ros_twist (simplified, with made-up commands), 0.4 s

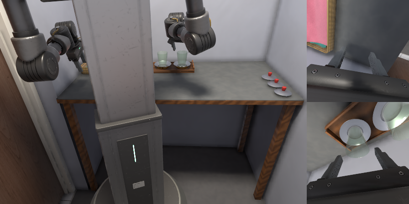R 431 -430 130, 35 -31 -88, 67 75 0, 85. L 397 150 130, 32 -13 -94, -88 34 -34, 61. Base. Camera -698 55 511, 83 -21 -52, -28 -96 -5

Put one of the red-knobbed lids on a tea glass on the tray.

right_twist: {linear: {x: -0.107, y: -0.088, z: 0.033}, angular: {x: 0.03, y: 0.00, z: -0.21}}
right_gripper: {position: 0.078}
left_twist: {linear: {x: 0.000, y: 0.000, z: 0.000}, angular: {x: 0.00, y: 0.00, z: 0.00}}
left_gripper: {position: 0.061}
cmd_vel: {linear: {x: 0.000, y: 0.000}, angular: {z: 0.000}}
